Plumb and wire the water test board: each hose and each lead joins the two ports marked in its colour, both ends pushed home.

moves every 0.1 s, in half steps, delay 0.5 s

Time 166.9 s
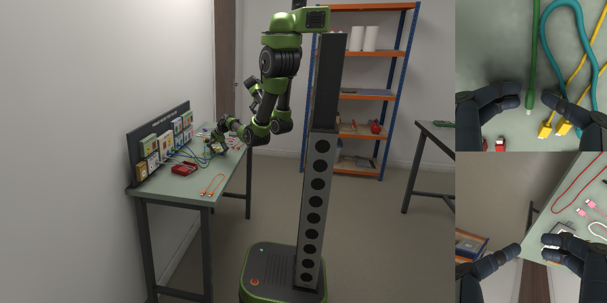C521 R554620729498596529405507470026t500478630i512522630m488521631e577616647 L487668666498600505409496542026t500522629i512479630m488479630e536607576

Lt500496501i500504501m500505500
Lt500496501i500504501m500505500
Lt500496500i500504500m500505500
Lt500496500i500504500m500504500
Lt500498499i500501500m500501499
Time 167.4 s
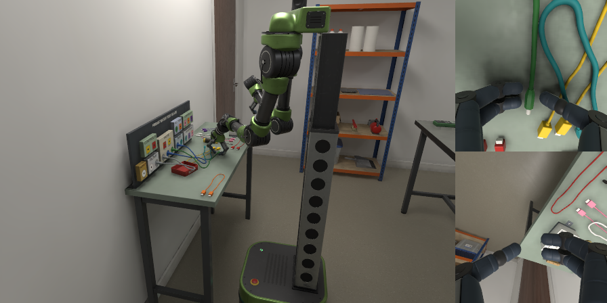C521 R554620729498596529405507470026t500478630i512522630m488521631e577616647 L487668666498600506409496542021t500519629i512482630m488481630e536607576

Lt500494496i500503498m500504497
Lt500490493i500507496m500508495
Lt500489493i500508496m500509495
Lm500509496
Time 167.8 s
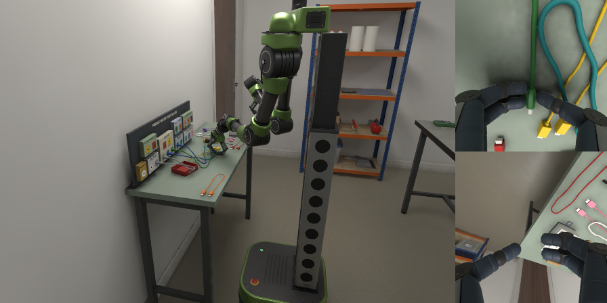C521 R554620729498596529405507470026t500478630i512522630m488521631e577616647 L487668666498600506409495542011t500515629i512487630m488487631e536607576

Lt500490495
hold
hold
hold
